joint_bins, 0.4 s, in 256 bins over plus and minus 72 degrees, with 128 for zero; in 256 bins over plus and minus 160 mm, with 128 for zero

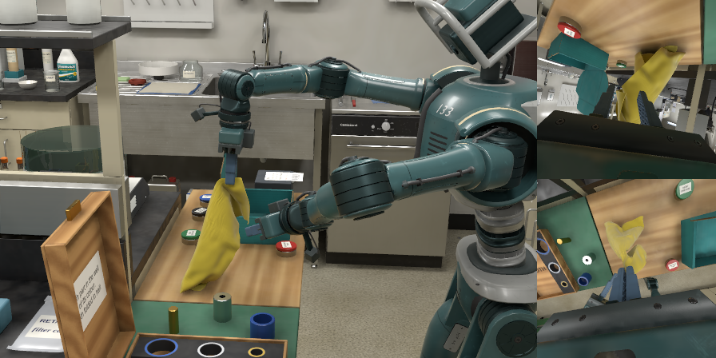R joints 99 4 -91 57 95 -92 54, 563 2 256, 7 1 -100, 0 -100 -1, 2. L joints 93 41 -122 117 -6 -28 99, 495 34 153, 61 -64 -46, 72 69 -1, 40. Torso joints 474. Base. Camera 339 1445 760, 9 -94 -33, -100 -10 1

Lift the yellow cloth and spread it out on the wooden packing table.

128 128 128 128 128 128 128 0 124 121 133 113 125 146 127 92 128 128 128 128
